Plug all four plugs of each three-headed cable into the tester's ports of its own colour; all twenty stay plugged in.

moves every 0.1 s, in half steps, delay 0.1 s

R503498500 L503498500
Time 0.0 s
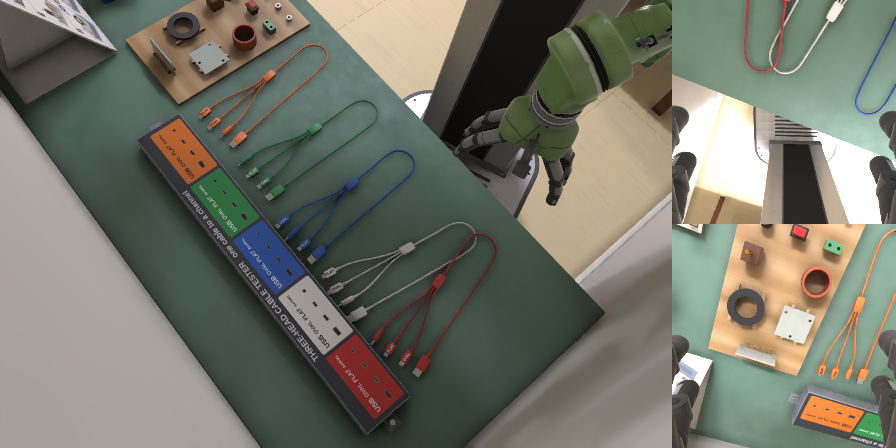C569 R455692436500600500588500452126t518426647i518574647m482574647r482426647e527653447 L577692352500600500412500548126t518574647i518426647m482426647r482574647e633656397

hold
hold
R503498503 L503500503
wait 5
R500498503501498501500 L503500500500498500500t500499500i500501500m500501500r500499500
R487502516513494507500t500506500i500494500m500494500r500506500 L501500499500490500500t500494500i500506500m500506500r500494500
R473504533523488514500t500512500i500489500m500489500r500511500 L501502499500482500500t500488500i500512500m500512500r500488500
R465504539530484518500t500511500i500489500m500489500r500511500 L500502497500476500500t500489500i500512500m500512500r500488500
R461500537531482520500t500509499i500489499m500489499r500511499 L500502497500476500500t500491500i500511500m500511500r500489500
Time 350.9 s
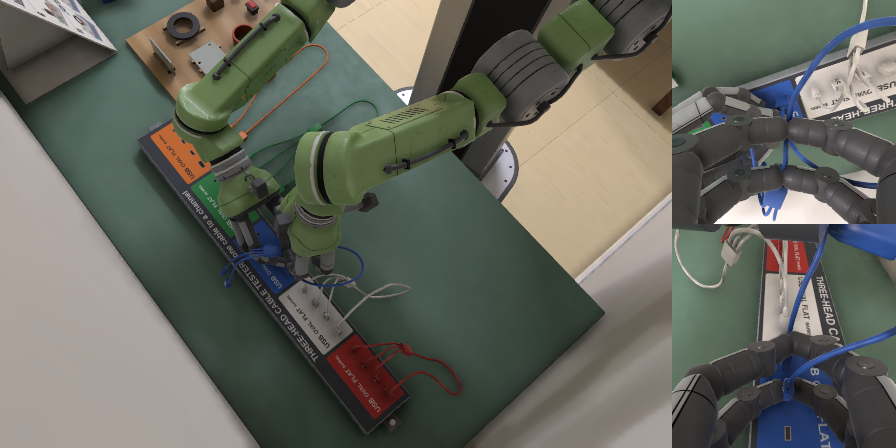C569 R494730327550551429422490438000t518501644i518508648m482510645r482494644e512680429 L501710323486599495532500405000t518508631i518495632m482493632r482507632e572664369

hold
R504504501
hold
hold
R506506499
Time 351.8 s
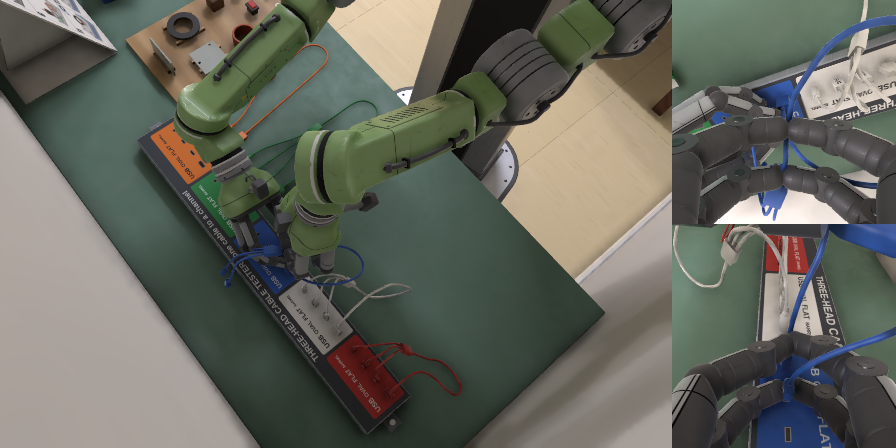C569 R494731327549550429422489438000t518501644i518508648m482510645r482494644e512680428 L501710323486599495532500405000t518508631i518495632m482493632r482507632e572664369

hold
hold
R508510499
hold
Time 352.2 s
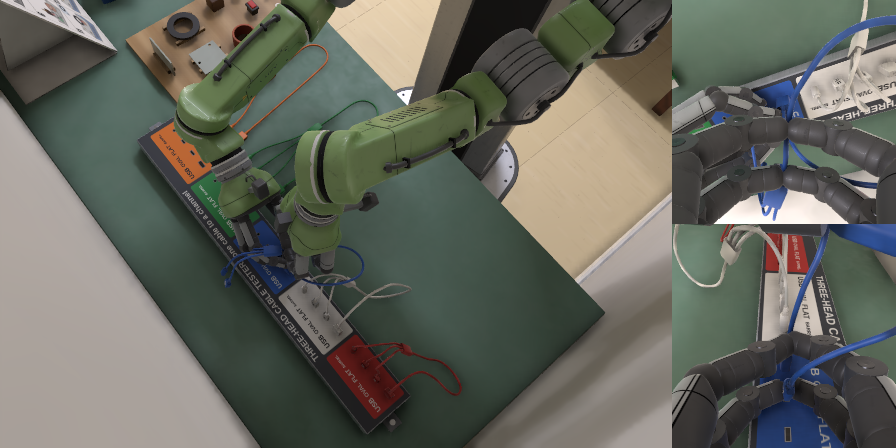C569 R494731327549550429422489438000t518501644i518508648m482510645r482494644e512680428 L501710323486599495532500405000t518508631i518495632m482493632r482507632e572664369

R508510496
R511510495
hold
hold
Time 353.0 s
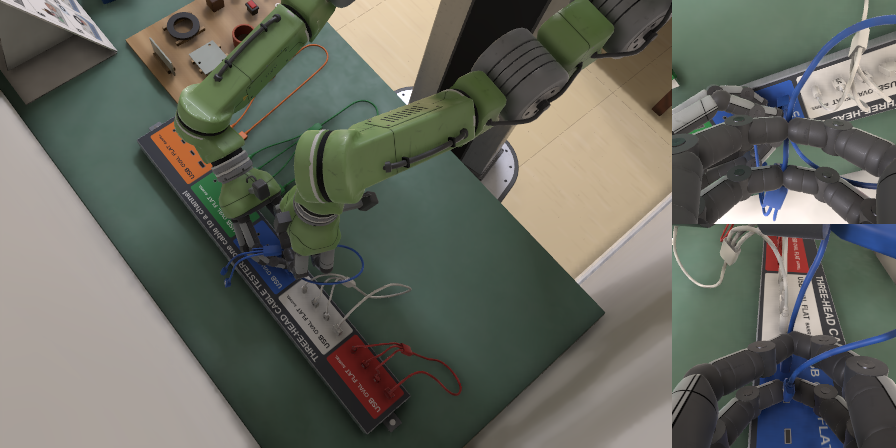C569 R494731327549551429422489438000t519501644i518508648m482510645r482494643e512680428 L501710324486599495532500405000t518508631i518495632m482493632r482507632e572664369

hold
R506504499
R502498501
R502494501r500548452
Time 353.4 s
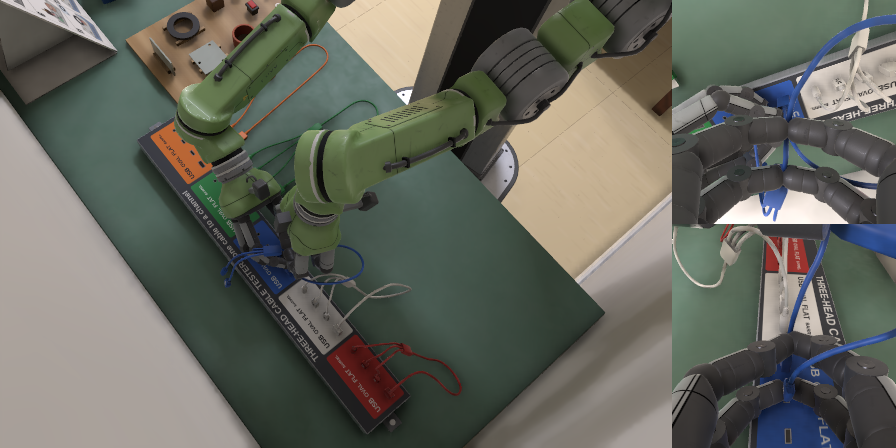C569 R494731327549551429422490438000t519501644i518508648m482510645r482495643e512680428 L501710323486599495532500405000t518508631i518495632m482493632r482507632e572664369

R503492502
hold
R502492501
Rm500447447
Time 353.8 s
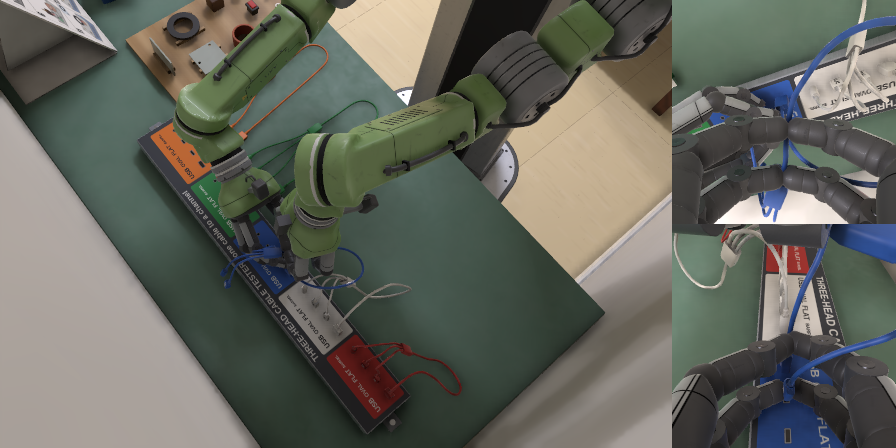C569 R494730327550551430422490438000t519501644i518508648m482510645r482495643e512680429 L501710323486599496532500405000t518508631i518495632m482493632r482507632e572664369

hold
hold
R483488510495514504500
R463478517488528506500
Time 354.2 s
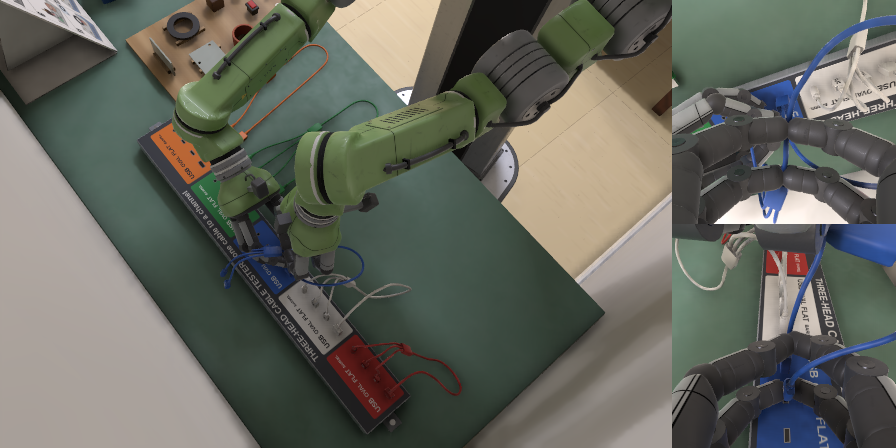C569 R494729327549551429422490438000t519501644i518508648m482510645r482494643e513680430 L501710323486599495532500405000t518508631i518495632m482493632r482507632e572664369

R453476520486534509500
R452480514485534511500
R451486509485534511500
R452488504485534511500t500535469i500444440m500448451r500547455
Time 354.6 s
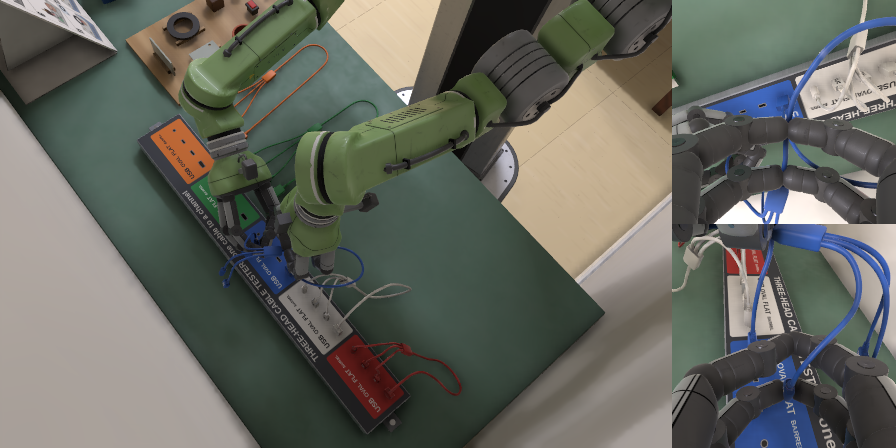C569 R483725330527545415411479460000t519501644i518508648m482510645r482494643e519684439 L501710323486599495532500405000t518508631i518495632m482493632r482507632e572664369

R456490500486534509500t500530475i500448451m500452460r500543464
R462492492486534509500t500525480i500453461m500458469r500538472
R471496481485534511500t500520485i500460470m500464477r500531480
R481498476486532509500t500514490i500468479m500471484r500524487
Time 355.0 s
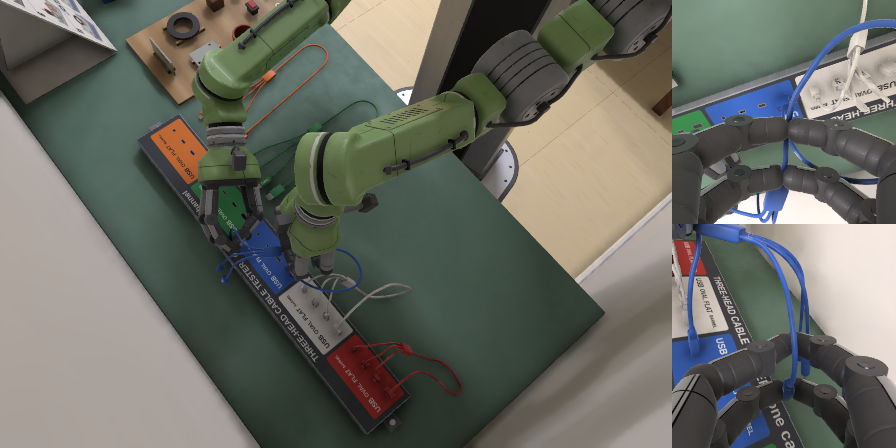C569 R473723329503537407406470485000t519500644i518508648m482510646r482494644e523687443 L501710323486599496532500405000t518508631i518495632m482493632r482507632e572664369

R491500481491522506500t500508494i500478488m500480491r500516493
Rt500502498i500489495m500489496r500507498
Rt499519488i500468478m500468481r500528483
Rt499534473i500452453m500451458r500545460
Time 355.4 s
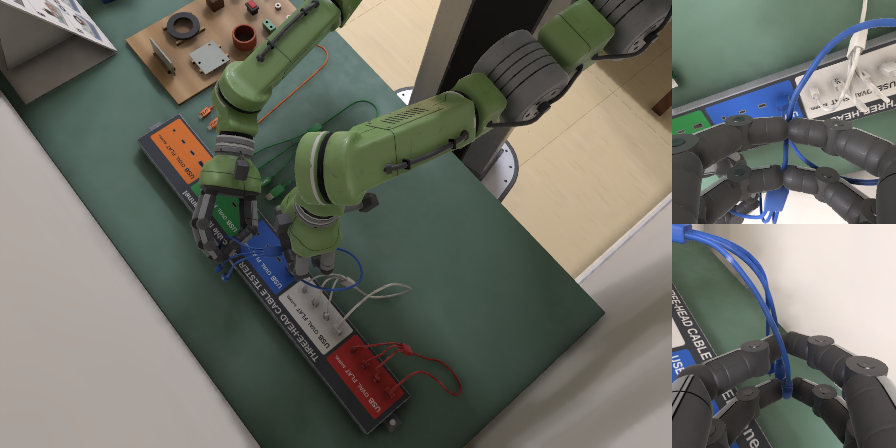C569 R471723325490532406406466498000t519496645i518506647m482510647r482492646e525688443 L501710323486599496532500405000t518508631i518495632m482493632r482507632e572664369

Rt499540465i500447440m500447445r500551447
Rt500532473i500452452m500452456r500545458
Rt500508493i500476482m500476484r500522485
Rt500481503i500510498m500506499r500491500
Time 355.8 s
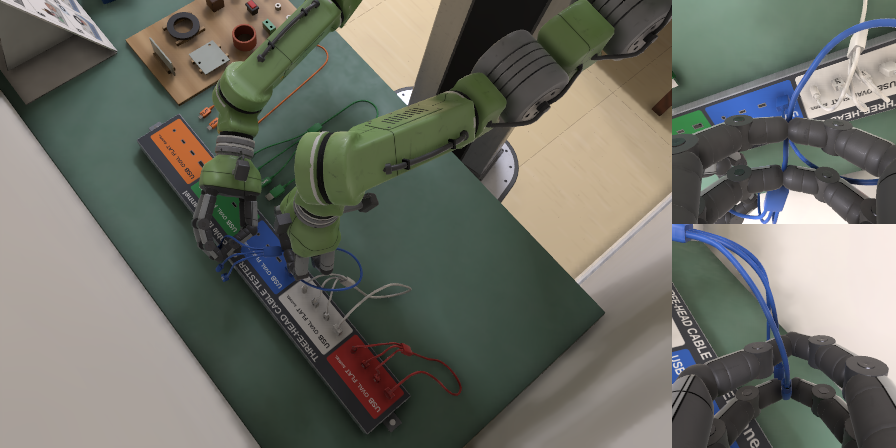C569 R471723325490532406406466498000t518500642i518507647m482509646r482493644e525688443 L501710323486599495532500405000t518508631i518495632m482493632r482507632e572664369

Rt500474504i500520501m500515501r500483502
Ri500520502m500518501r500481502
Rt500489502i500514502m500514502r500485502
Rm500505501r500495501
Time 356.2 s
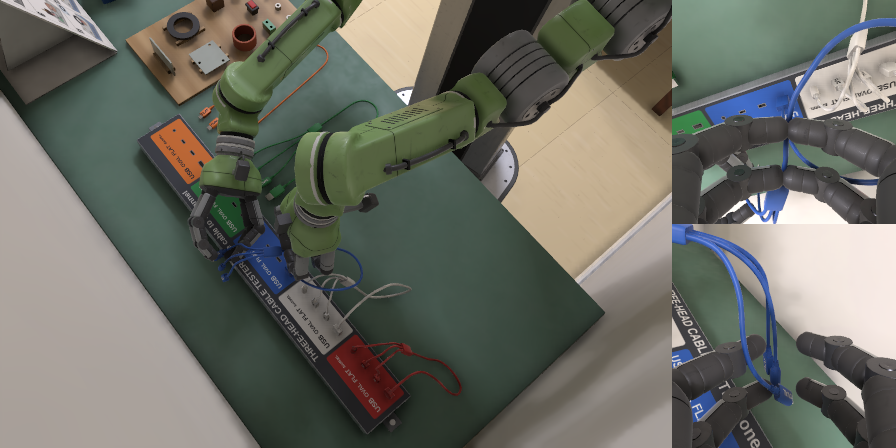C569 R471723325490532406406466498032t518475646i518523647m482522646r482478646e525688443 L501710323486599495532500405000t518508631i518495632m482493632r482507632e572664369

Ri500501500
Rm500498500r500502500
Rt500501500
Ri500499500r500501500
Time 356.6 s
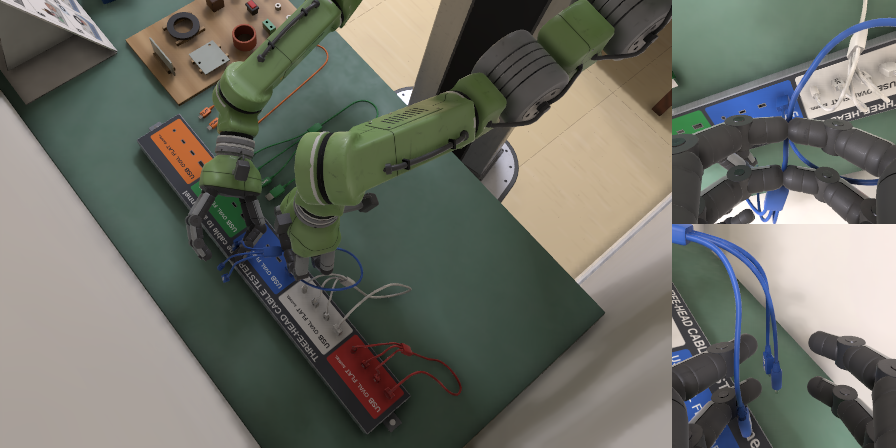C569 R471723325491532406406466498035t518475646i518525647m482525647r482475647e525688443 L501710323486599495532500405000t518508631i518495632m482493632r482507632e572664369

hold
Rt500501501
hold
hold
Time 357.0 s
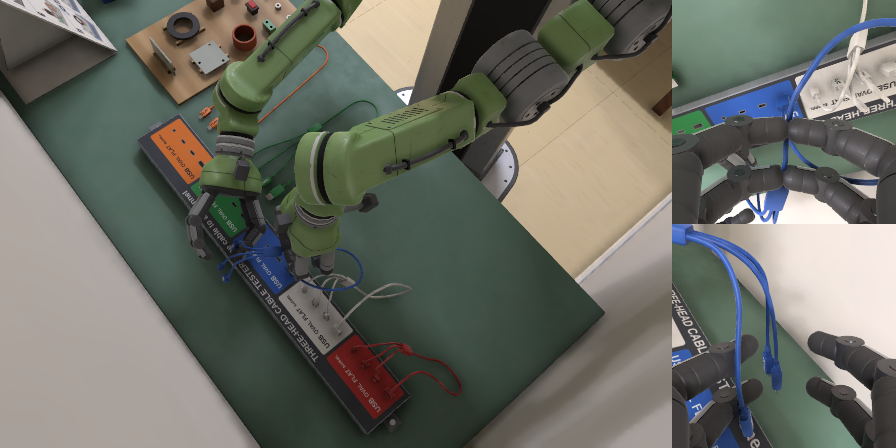C569 R471723325491532406406466498033t518476647i518524647m482524647r482476647e525688443 L501710323486599495532500405000t518508631i518495632m482493632r482507632e572664369

hold
hold
R515504506507494498500
R527508510514488495500
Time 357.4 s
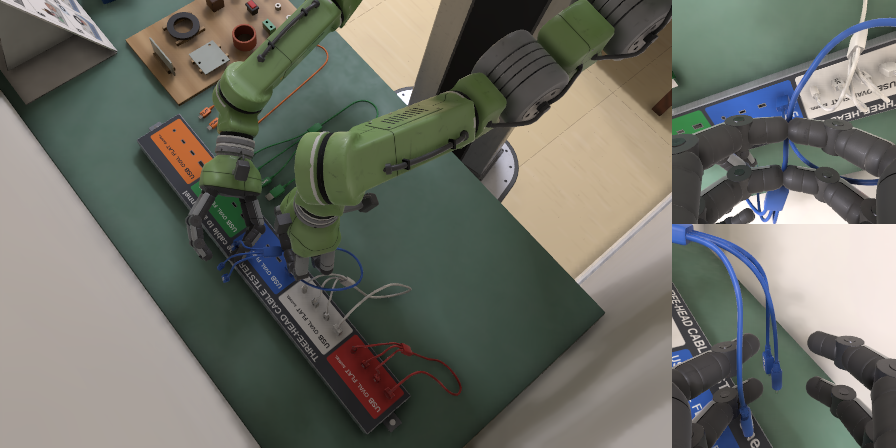C569 R471723325491532406406467498033t518476647i518524647m482524647r482476647e525688443 L501710323486599495532500405000t518508631i518495632m482493632r482507632e572664369

R527508517519482491500
R519504521520480490500
R509500524522480491500
R505498524520482493500
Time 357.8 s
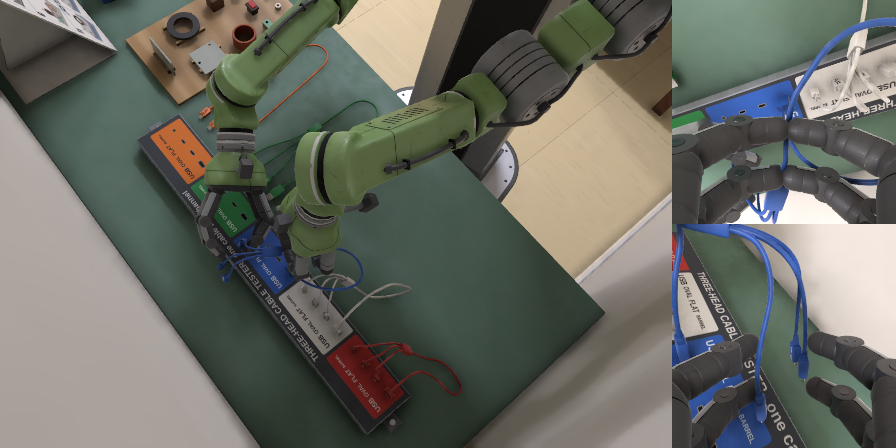C569 R476725329504545411405473482032t518476647i518524647m482524647r482476647e523685443 L501710323486599495532500405000t518508631i518495632m482493632r482507632e572664369

R504498515514488495500
hold
hold
hold
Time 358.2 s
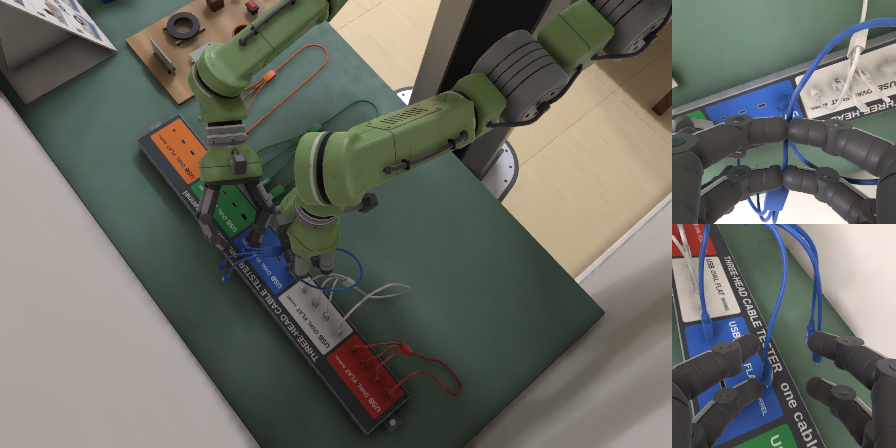C569 R477726332512551415406478473032t518476647i518524647m482524647r482476647e521683442 L501710323486599495532500405000t518508631i518495632m482493632r482507632e572664369

hold
hold
hold
R502498501
